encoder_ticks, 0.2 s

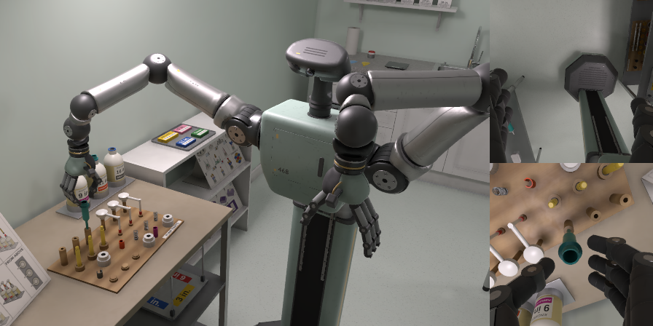R joints -16 117 -2 90 -68 25 110, 434 -615 197, 4 0 -100, 98 -19 4, 36, tips 0 -27 145, 23 26 147, 0 26 147, -23 26 147. L joints 163 34 -133 113 -78 54 -119, 425 233 420, 0 0 -100, 0 -100 0, 126, tips 0 76 145, 23 -74 147, 0 -74 147, -23 -74 147. Torso joints 715. Base. Camera 1174 481 940, -75 -49 -44, -56 82 5
1869,3377,2025,3069,1275,2335,3296,36,0,-27,145,23,26,147,0,26,147,-23,26,147,3906,2439,533,3334,1165,2658,699,126,0,76,145,23,-74,147,0,-74,147,-23,-74,147,715,0,0,2048

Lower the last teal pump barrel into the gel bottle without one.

1864,3367,2025,3081,1285,2313,3306,31,0,-24,145,23,22,147,0,22,147,-23,22,147,3906,2439,533,3334,1165,2658,699,126,0,76,145,23,-74,147,0,-74,147,-23,-74,147,715,0,0,2048
